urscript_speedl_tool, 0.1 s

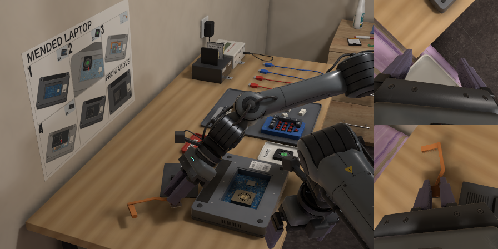R -38 747 951, -64 73 -24, -34 1 94, 21. L 212 666 720, -11 94 34, 97 3 24, 94. Camera 797, 0 50 87, 100 0 0

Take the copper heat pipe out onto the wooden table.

speedl(in_tool([-0.054, 0.000, 0.054, -0.05, 0.02, 0.00]), a=5) # right
rq_move(255) # right
speedl(in_tool([0.000, 0.000, 0.000, 0.00, 0.00, 0.00]), a=5) # left
rq_move(0) # left
